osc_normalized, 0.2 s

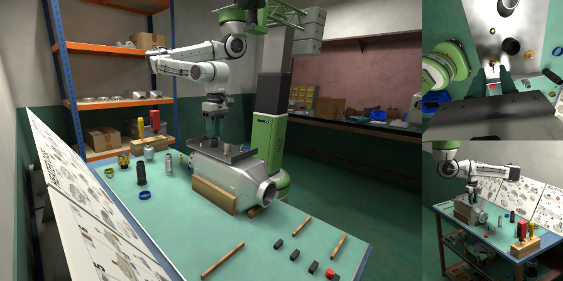R 623 192 195, 0 0 -100, 100 0 0, 32. Base. Camera 1143 732 407, -65 -70 -30, -74 68 2

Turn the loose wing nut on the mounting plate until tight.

[-0.137, -0.031, 0.004, 0.000, 0.000, 0.000, 0.33, 0.000, 0.000, 0.000]
